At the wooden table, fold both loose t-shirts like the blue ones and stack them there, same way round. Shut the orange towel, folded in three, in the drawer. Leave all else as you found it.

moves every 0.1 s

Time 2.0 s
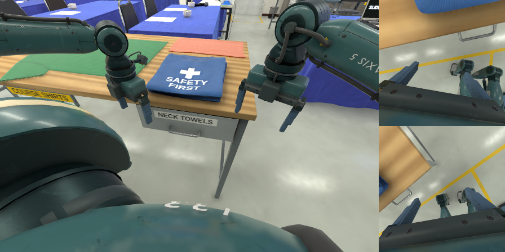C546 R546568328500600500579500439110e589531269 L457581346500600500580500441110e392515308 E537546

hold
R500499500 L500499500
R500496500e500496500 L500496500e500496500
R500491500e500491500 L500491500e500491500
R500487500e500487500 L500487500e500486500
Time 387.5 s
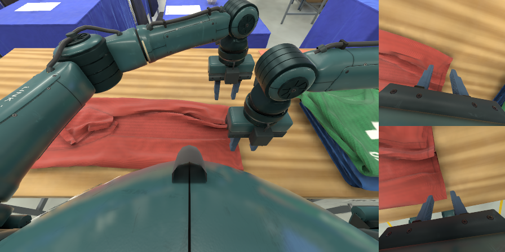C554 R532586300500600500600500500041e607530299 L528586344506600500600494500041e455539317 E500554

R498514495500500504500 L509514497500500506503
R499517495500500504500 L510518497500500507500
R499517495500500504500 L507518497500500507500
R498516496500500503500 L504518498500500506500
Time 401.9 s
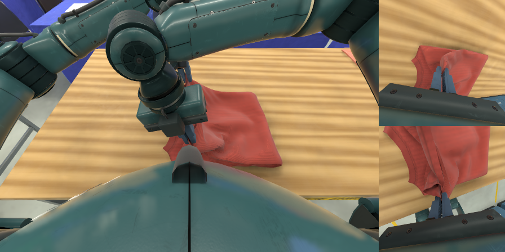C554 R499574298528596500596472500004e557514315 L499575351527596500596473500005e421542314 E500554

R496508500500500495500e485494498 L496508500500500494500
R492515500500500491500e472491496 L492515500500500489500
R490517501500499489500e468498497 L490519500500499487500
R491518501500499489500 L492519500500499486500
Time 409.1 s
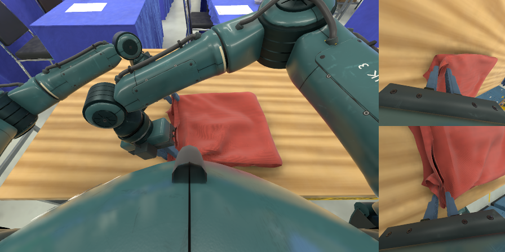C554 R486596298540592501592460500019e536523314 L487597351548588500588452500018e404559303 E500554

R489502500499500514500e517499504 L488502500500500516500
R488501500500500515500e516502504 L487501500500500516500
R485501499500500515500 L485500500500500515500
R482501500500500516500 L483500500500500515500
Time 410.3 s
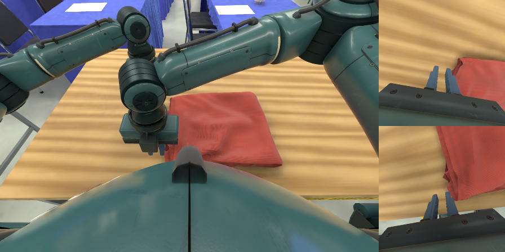C554 R477589299490599500599510501019e555523317 L470591351503600500600497500018e406546308 E500554

R516475504499500503500 L495477498
R518474503499500503500 L496476498500501502500
R512483502 L498485499
L500495499
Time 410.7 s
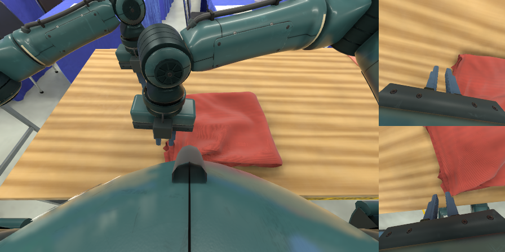C554 R483579300486599500599514501019e565520316 L468582350500600500600500500018e406541309 E500554

hold
hold
hold
R507499501500498500497e506495498 L504500500500507500500
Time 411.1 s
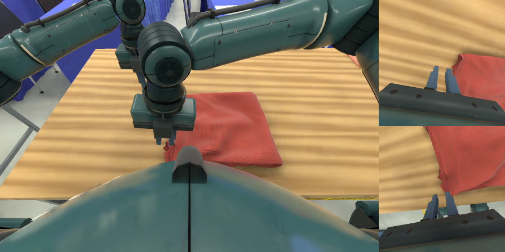C554 R483579300486599500599514501019e565519316 L468582350500600500600500500018e406541309 E500554

R513498501501496499500e511494497 L507499500500514500497
R516497501501496499500 L509498500500517500500
R515497501500495499500 L508498500500517500496
R515497501500495499500 L508499500500517500500
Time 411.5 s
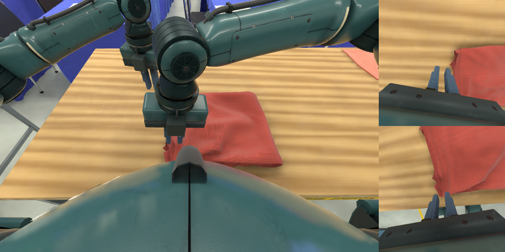C554 R489578301487599500599513507016e570518315 L471581350500600500597500477014e409541310 E500554

R515498501500495499496 L508499500500517500500
R515499502500495499500 L508499500500517500500
R515499501500495499500 L508499500500517500497e506495503
R515499501500496499500 L509500499500517500500
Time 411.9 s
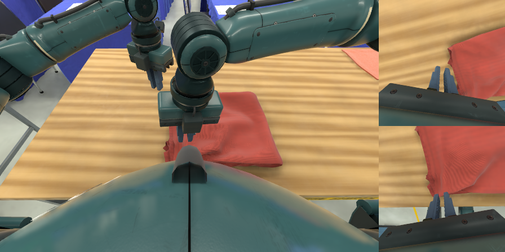C554 R496577301488599499598512515012e577518313 L475581350500600500588500452011e412540311 E500554

R514499502501496499500 L509500499500517500500
R514499502501495498500 L508500500500517500500
R514499502500495498497 L508499500500517500500
R514500501500495499500 L508500499500517500500
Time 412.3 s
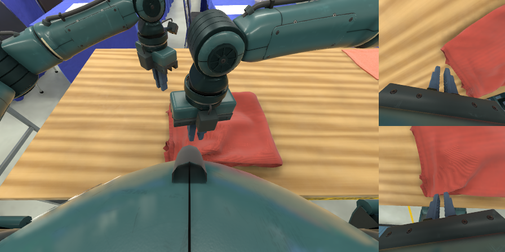C554 R502577302491600500597509522012e582518312 L479581350499600500572500431011e415539313 E500554

R515500501500495499500 L508500499500516499497
R514500502500495499500 L509500499500516499500
R514500502501495499500 L509500499500517500500
R514500502501495499500 L509500499500517500500
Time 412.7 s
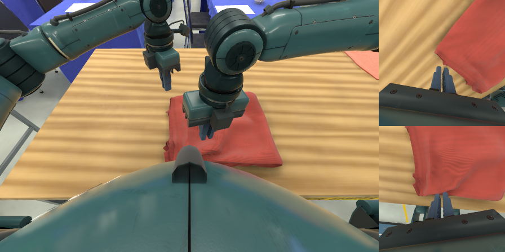C554 R509577303492600500595508529007e588519309 L482581349500600500552500415005e417539313 E500554

R514500502500495499500 L509500500500517500500
R514500502500495499503 L509500500500517500500
R514500502500495499503 L509500499500517500500
R514500503500494499497 L509500499500517500500
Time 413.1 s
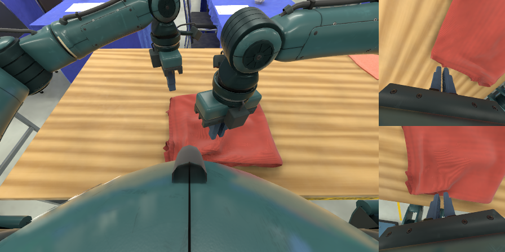C554 R515577304493600500593507537010e594520307 L486581349500600500528500404005e421539315 E500554

R515501503500493499500 L509500499500517500500e507497502
R516502504500493499500 L510501499500517500500e507495502
R516502504500494498500 L511501498500517500504
R515502503500494498500 L511502498500516500504
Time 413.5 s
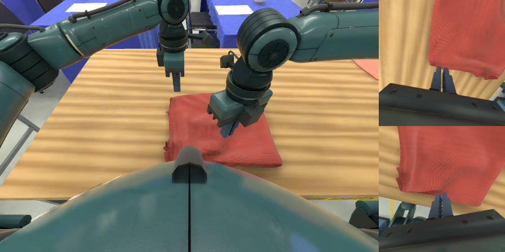C554 R522578306495600500589505546004e600522303 L491581348499600500502500400006e424538316 E500554

R515503503500494499500 L510502499500516499504
R515503504500493499500 L511503498500517499500
R515504504500493499500 L511503498500517500496
R515505504500494499500 L510503498500517500500
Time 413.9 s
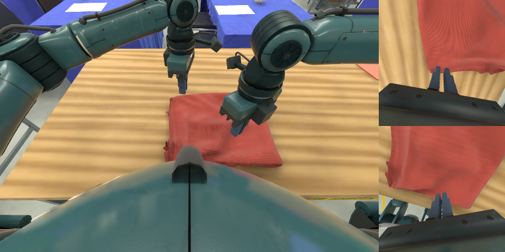C554 R528579307496600499584503555004e605524300 L496582347500600500477500403009e428539316 E500554

R514505503500494499500 L510504498500517500500
R513505503500493499500 L509505499500517500500
R512506503500493499500 L508505499500517500500
R511508503500494499500 L508505498500517500500
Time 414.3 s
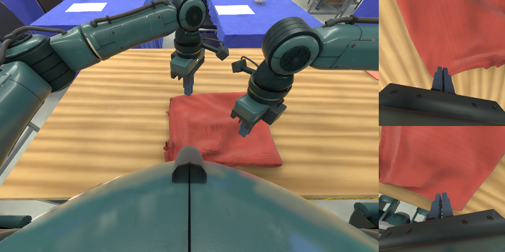C554 R534582309498600499578502563004e610526296 L500584347500600499452499412002e431539317 E500554

R510508503500494499495 L507505498500517499495
R508509502500494499500e504501496 L507506499500516499500
R506511502501494499500 L506509499500515500500
R505521502501496499500 L505519499500510500500
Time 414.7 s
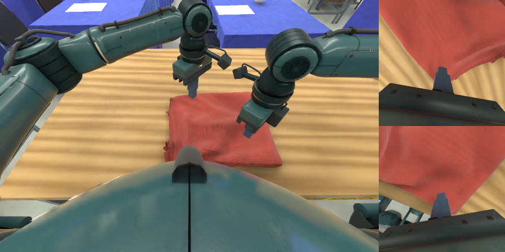C554 R537585310499600500572501569000e612527294 L502587346500600500434500425000e434541317 E500554

R504531501 L503527499
R502522500 L502519499e499507499
R500507500 L501506499e499499500
L500499500
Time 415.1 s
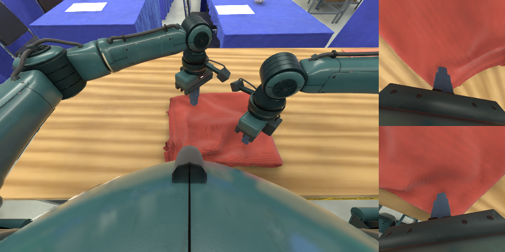C554 R539594310500600500571500571000e612532294 L504594346500600500430500429000e434544317 E500554

R500500500
hold
L500502500
L500504500
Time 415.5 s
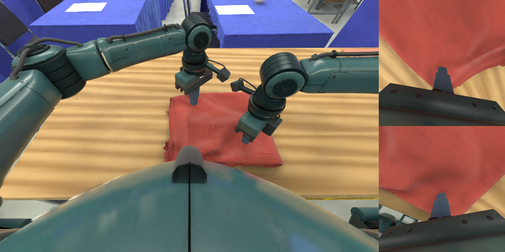C554 R539594310500600500571500571000e612532294 L504595346500600500430500429000e434544317 E500554

L500505500
L500505500
L500504500
L500504501
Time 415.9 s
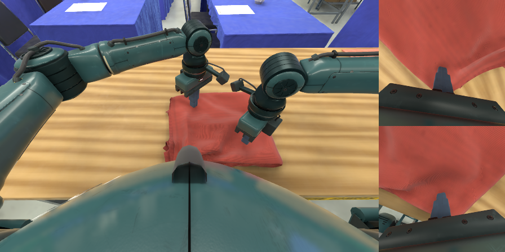C554 R539594310500600500571500571000e612532294 L504597346500600499430500429000e434545317 E500554

L500504501
L500505500
L500505500
L500505500
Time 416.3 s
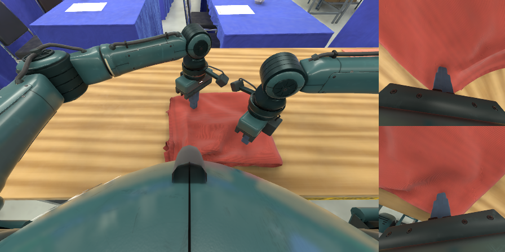C554 R539594310500600500571500571000e612532294 L504599346500600500430500429000e434546317 E500554

L500504500
L500504500
L500505500
L500505500
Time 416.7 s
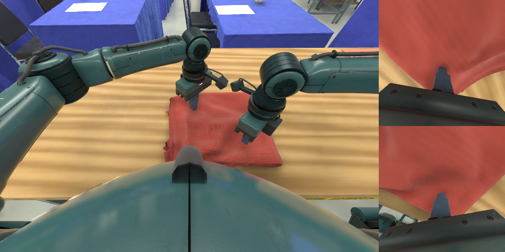C554 R539594310500600500571500571000e612532294 L504601346500600500430500429000e434547316 E500554

L500504500
L500504500
hold
L500502500
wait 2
R500501500
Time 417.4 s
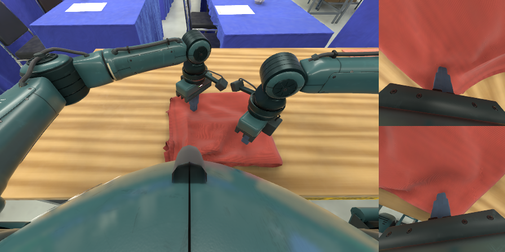C554 R539594310500600500571500571000e612532294 L504602346500600500430500429000e434547316 E500554

R500503500
R500504500
R500504500
R500505500
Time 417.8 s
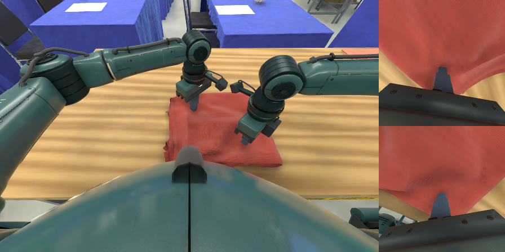C554 R539596310500600500571500571000e612532295 L504602346500600500430500429000e434547316 E500554

R500505500
R500504501
R500504501
R500505500
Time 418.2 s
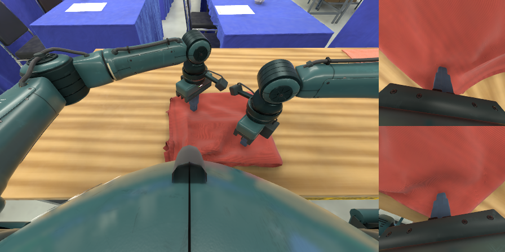C554 R539598311500600500571500571000e612533295 L504602346500600500430500429000e434547316 E500554

R500505500
R500504500
R500504500
R500505500
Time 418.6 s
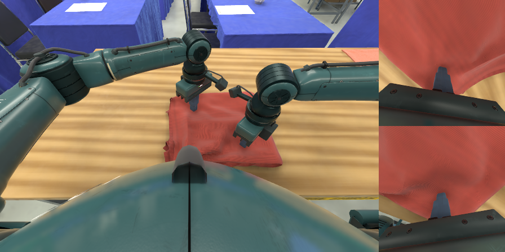C554 R539600311500600500571500571000e612534295 L504602346500600500430500429000e434547316 E500554

R500505500
R500505500
R500500500 L500500500
hold
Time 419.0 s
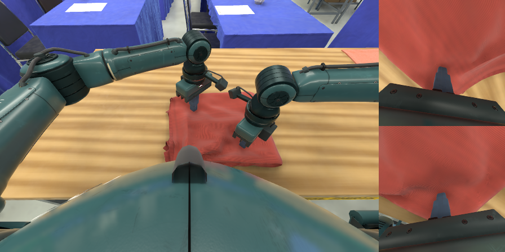C554 R539600311500600500571500571000e612535295 L504602346500600500430500429000e434547316 E500554

hold
hold
hold
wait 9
R502502502500495500500 L498502498500495500500
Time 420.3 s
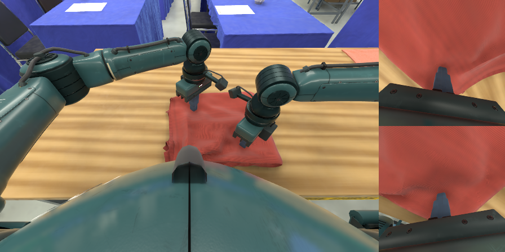C554 R539600311500600500570500571000e612535295 L504602346500600500430500428000e434547316 E500554

R505502505499489500500 L495503495500490500500
R507502508499487500500 L493503492500487500500
R509502510500487500500 L492502490500487500500
R508502511500487500500 L492502489499487501500
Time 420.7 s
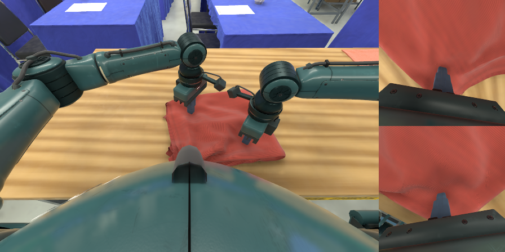C554 R541600314500600500557500582000e613535293 L501602343501600500443501418000e430548316 E500554

R507502511500487500500 L493502490499487501500
R507502511500487500500 L494502490499487500500
R506502511500487500500 L494502490500487500500
R505502511500487500500 L495502489500487501500
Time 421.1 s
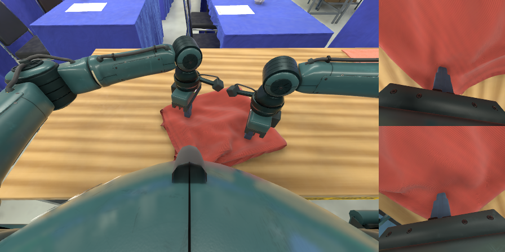C554 R544600318500600500540500592000e614535293 L499602339501600500460501408000e427550315 E500554

R505502512500487500500 L496502489499487501500
R505502512500487500500 L496502489499487500500
R504502511500487500500 L496502488499487500500
R503502511500487500500 L497502488499487500500
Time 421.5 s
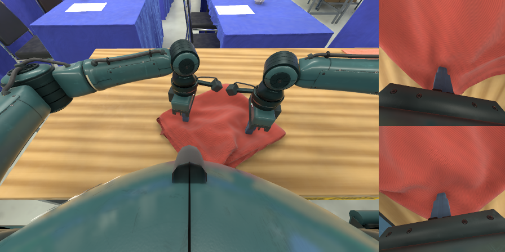C554 R546600323500600500519500598000e614535293 L497602333501600500481500402000e424551314 E500554

R502502512500487500500 L498502489500487500500
R502502512500487500500e496498503 L498502489500487501500
R502502512500487500500e496498504 L499502488499487501500
R501502512500487500500e496500504 L500502488499487500500
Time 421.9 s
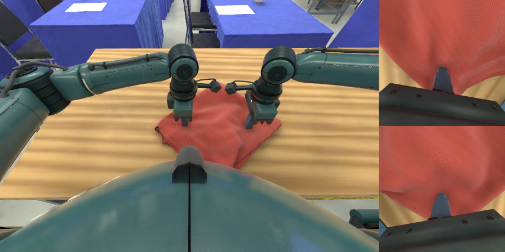C554 R546600328500600500500500600000e613534294 L496602329500600500500500400000e423553313 E500554

R500503512500487500500e496499504 L500502488499487500500
R499502512500487500500 L501502488499486500500
R499502512500486500500 L502502488500486500500
R498503512500486500500 L502502488500487500500
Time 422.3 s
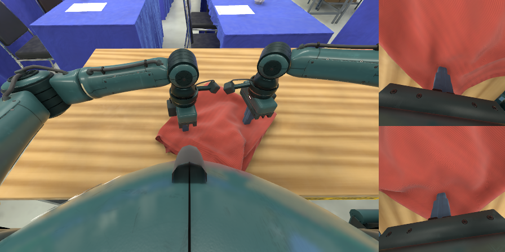C554 R546600333500600500480500598000e611534296 L497602324500600501521500402000e422554313 E500554

R498503512500487500500 L502502488499487500500
R497502512500487501500 L503502489499487500500
R497502511500487501500 L504503489499487500500
R496503511500487500500 L505502489500487500500
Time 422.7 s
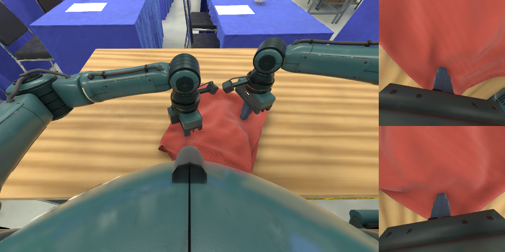C554 R544600338499600500462500592000e609534298 L498602319501600500540500408000e423556313 E500554

R495503511500487500500 L505502489500487500500
R495502511500487500500 L505503489499487500500
R495502510500487500500 L506502490499487500500
R494503510500486500500 L507502490499487500500
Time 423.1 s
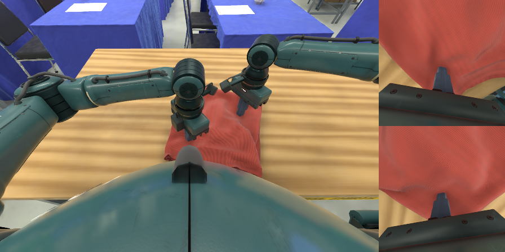C554 R542600342500600500447500585000e605534301 L500602315501600500555500416000e425557313 E500554

R493503510500486501500 L507503490500487500500e507502501
R493503509500487501500 L507502490500487500500
R493503508500488500500 L507502491499488500500
R495502506500492500500 L505503495499493500500
